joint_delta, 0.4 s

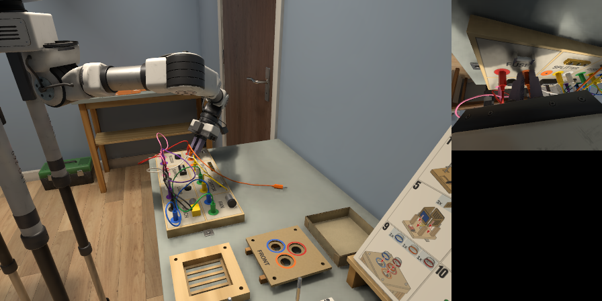R joints 34 97 -113 104 -66 97 35, 590 48 842, -54 -32 -78, 50 -86 0, 12. Torso joints 654. Base. Camera 455 -869 1285, 25 87 -43, 96 -28 -3

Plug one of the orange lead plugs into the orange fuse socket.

R502500500502499499499511 B500500500
